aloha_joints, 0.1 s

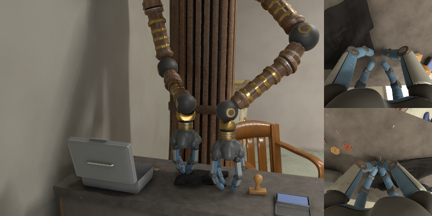R joints -96 12 70 77 -12 -81 -32, 461 70 26, 0 0 -100, 50 87 0, 4, tips 0 -11 179, 9 -2 178, 0 13 179, -13 0 179. L joints 52 55 -130 83 46 -55 16, 534 259 21, 4 5 -100, -72 70 0, 39, tips 0 30 179, 30 0 178, 0 -29 179, -30 0 179. Torso joints 686. Camera 1720 426 577, -92 -33 -21, -34 94 -1
[0.904, 0.956, -2.266, 1.453, 0.807, -0.961, 0.280, 0.20, 0.000, 0.030, 0.179, 0.030, 0.000, 0.178, 0.000, -0.029, 0.179, -0.030, 0.000, 0.179, -1.672, 0.214, 1.217, 1.336, -0.208, -1.413, -0.554, 0.02, 0.000, -0.011, 0.179, 0.009, -0.002, 0.178, 0.000, 0.013, 0.179, -0.013, 0.000, 0.179, 0.686]

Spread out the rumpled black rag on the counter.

[0.904, 0.954, -2.267, 1.451, 0.801, -0.961, 0.285, 0.20, 0.000, 0.030, 0.179, 0.034, 0.000, 0.180, 0.000, -0.030, 0.179, -0.030, 0.000, 0.179, -1.719, 0.120, 1.164, 1.390, -0.108, -1.437, -0.432, 0.00, 0.000, 0.022, 0.154, -0.032, 0.000, 0.141, 0.000, -0.032, 0.141, 0.031, 0.000, 0.141, 0.685]
